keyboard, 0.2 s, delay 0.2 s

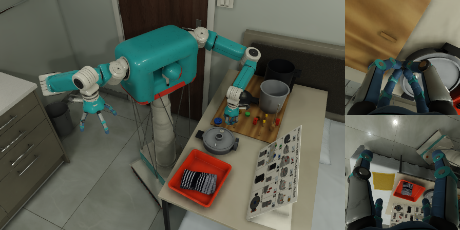R -326 789 789, 0 100 0, 81 0 59, 126, tips 0 -73 123, 72 0 123, 0 72 123, -72 0 123. L 294 1160 1124, -1 100 -1, 75 0 -66, 8, tips 0 11 123, 12 0 120, 0 -10 122, -11 0 120. Base. Camera 1239, -2 70 72, 100 3 0

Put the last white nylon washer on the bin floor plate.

L> a24 r2 s34 e5 x8
